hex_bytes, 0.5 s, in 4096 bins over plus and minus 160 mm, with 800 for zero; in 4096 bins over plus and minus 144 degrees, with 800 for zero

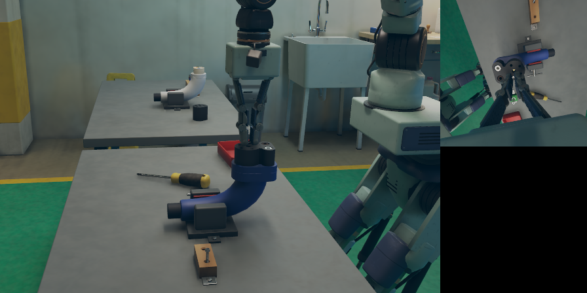R 64 286 978, -1 100 1, -97 -1 -23, 7. Base. Camera 476, 1 30 95, 100 -2 0

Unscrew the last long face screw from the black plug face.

8037FB80B800805494FFF800800800
